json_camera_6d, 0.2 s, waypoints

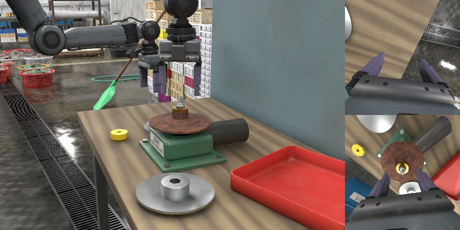R 19 -63 891, 0 95 30, 99 4 -13, 72. L -84 -108 1351, 0 95 30, -52 -25 81, 94. Camera 380, 0 -95 -30
{"right": {"position": [0.019, -0.063, 0.891], "rotation": [0.140, -0.295, 0.945, 0.990, 0.041, -0.134], "gripper": 0.072}, "left": {"position": [-0.084, -0.108, 1.351], "rotation": [-0.853, 0.159, -0.498, -0.523, -0.253, 0.814], "gripper": 0.094}}

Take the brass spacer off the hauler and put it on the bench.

{"right": {"position": [0.019, -0.037, 0.902], "rotation": [0.141, -0.301, 0.943, 0.990, 0.041, -0.135], "gripper": 0.072}, "left": {"position": [-0.084, -0.108, 1.351], "rotation": [-0.852, 0.160, -0.498, -0.523, -0.252, 0.814], "gripper": 0.094}}
